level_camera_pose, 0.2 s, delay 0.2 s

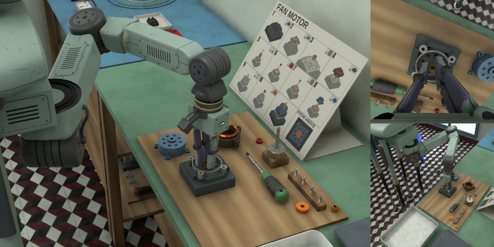R 53 791 1042, 0 100 0, -67 0 74, 13. Base. Camera 864, 0 55 83, 100 0 0
R513698510500600500433500574013 B500500500

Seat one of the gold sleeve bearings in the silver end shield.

R513699510500600500433500574007
